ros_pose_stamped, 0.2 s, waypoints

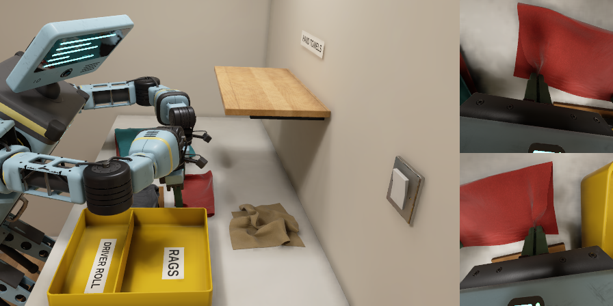R 527 -118 23, 13 1 -99, 0 -100 -1, 2. L 535 67 20, 0 1 -100, -1 -100 -1, 2. Base. Camera 533 -1202 661, 12 91 -40, 99 -10 5
right_pose: {position: {x: 0.5274, y: -0.1179, z: 0.0231}, orientation: {x: -0.998, y: 0.001, z: -0.068, w: 0.006}}
right_gripper: {position: 0.0022}
left_pose: {position: {x: 0.5347, y: 0.0670, z: 0.0196}, orientation: {x: -1.000, y: 0.003, z: -0.002, w: 0.006}}
left_gripper: {position: 0.0024}
base: {forward: 0.0000, left: 0.0000, turn_left: 0.000}

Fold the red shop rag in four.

right_pose: {position: {x: 0.5274, y: -0.1181, z: 0.0232}, orientation: {x: -0.998, y: 0.001, z: -0.066, w: 0.003}}
right_gripper: {position: 0.0000}
left_pose: {position: {x: 0.5345, y: 0.0668, z: 0.0194}, orientation: {x: -1.000, y: 0.004, z: -0.003, w: 0.007}}
left_gripper: {position: 0.0000}
base: {forward: 0.0000, left: 0.0001, turn_left: 0.000}
